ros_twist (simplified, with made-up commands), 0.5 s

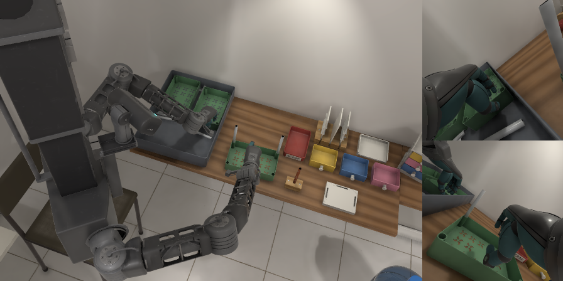R 689 98 83, 31 38 -87, 51 70 49, 28, tips 16 17 107, 16 77 108, 7 43 74, -10 40 66. L 615 356 57, 23 22 -95, -73 -61 -32, 22, tips 15 -28 124, 21 -65 125, 4 -65 125, -13 -66 122. Base. Camera 61 -747 1500, 28 55 -79, 92 -38 6

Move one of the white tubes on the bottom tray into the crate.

right_twist: {linear: {x: 0.000, y: 0.000, z: 0.000}, angular: {x: 0.00, y: 0.00, z: 0.00}}
right_gripper: {position: 0.028}
right_thumb: {thumb_x: 0.000, thumb_y: 0.000, thumb_z: 0.000}
right_index: {index_x: 0.000, index_y: 0.000, index_z: 0.000}
right_middle: {middle_x: 0.000, middle_y: 0.000, middle_z: 0.000}
right_ring: {ring_x: 0.000, ring_y: 0.000, ring_z: 0.000}
left_twist: {linear: {x: -0.035, y: 0.009, z: 0.168}, angular: {x: 0.00, y: 0.00, z: 0.00}}
left_gripper: {position: 0.022}
left_thumb: {thumb_x: 0.000, thumb_y: 0.000, thumb_z: 0.000}
left_index: {index_x: 0.000, index_y: 0.000, index_z: 0.000}
left_middle: {middle_x: 0.000, middle_y: 0.000, middle_z: 0.000}
left_ring: {ring_x: 0.000, ring_y: 0.000, ring_z: 0.000}
cmd_vel: {linear: {x: 0.000, y: 0.000}, angular: {z: 0.000}}
